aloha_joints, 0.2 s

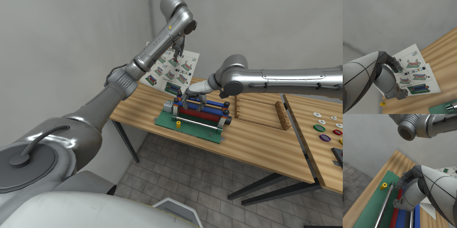R joints 93 43 -84 116 91 -41 6, 543 77 150, 1 1 -100, 6 100 1, 40, tips 14 23 134, 26 78 135, 7 79 135, -11 43 71. L joints 68 35 -27 88 36 -105 40, 775 233 282, -1 7 -100, -100 -10 0, 60, tips 12 -13 134, 25 -88 135, 7 -90 135, -11 -43 71. Torso joints 693. Base. Camera 131 29 541, 63 24 -73, 35 -94 0
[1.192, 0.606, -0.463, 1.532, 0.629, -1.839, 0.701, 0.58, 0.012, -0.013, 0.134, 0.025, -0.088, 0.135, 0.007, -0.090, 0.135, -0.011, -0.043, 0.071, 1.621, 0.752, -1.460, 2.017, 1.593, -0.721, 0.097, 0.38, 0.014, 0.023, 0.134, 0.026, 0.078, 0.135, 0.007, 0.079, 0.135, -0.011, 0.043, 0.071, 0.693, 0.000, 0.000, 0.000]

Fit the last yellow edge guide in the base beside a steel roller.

[1.138, 0.658, -0.455, 1.520, 0.618, -1.802, 0.667, 0.42, 0.014, -0.023, 0.134, 0.025, -0.083, 0.135, 0.007, -0.080, 0.135, -0.011, -0.043, 0.071, 1.641, 0.846, -1.444, 2.014, 1.648, -0.743, 0.097, 0.39, 0.013, 0.023, 0.134, 0.026, 0.078, 0.135, 0.007, 0.079, 0.135, -0.011, 0.043, 0.072, 0.692, 0.000, 0.000, 0.000]
